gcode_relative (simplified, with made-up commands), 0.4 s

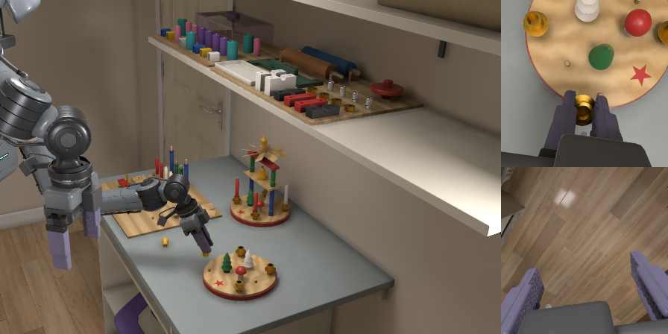R 540 -374 503, 0 0 -100, 0 -100 0, 94. L 566 312 97, 43 6 -90, 9 -100 -2, 20. Base. Camera 1002 -1143 1043, -19 89 -41, 97 22 4

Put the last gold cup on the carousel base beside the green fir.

T2 G91 G1 X16.8 Y-21.1 Z-9.7 A-0.9 B-0.1 C-0.7 S16.2
